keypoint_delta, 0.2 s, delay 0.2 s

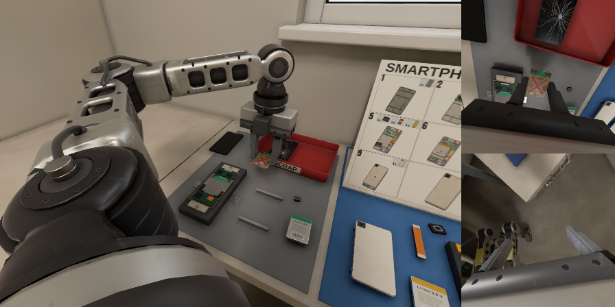R 403 227 -330, 0 100 0, 47 0 -88, 110. L 79 303 433, -1 100 -1, 87 0 -49, 39. Base. Head 62 34. Camera 373, 0 56 83, 100 0 0

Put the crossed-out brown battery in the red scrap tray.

R500500500 L581501535493500507511500499 B500500500
